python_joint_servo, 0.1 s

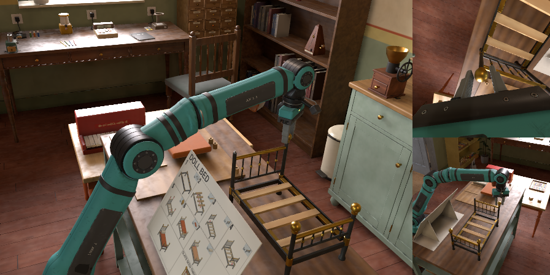R joints 4 26 54 0 99 -118, 902 -56 239, 0 0 -100, -91 -41 0, 36. Base. Camera 13 -867 889, 49 72 -49, 83 -55 3
arm.servo_j([0.066, 0.461, 0.942, -0.003, 1.732, -2.057])
arm.gripper.move(0.036)
base.move(0.000, 0.000, 0.000)

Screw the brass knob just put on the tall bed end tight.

arm.servo_j([0.065, 0.462, 0.940, -0.002, 1.735, -2.048])
arm.gripper.move(0.000)
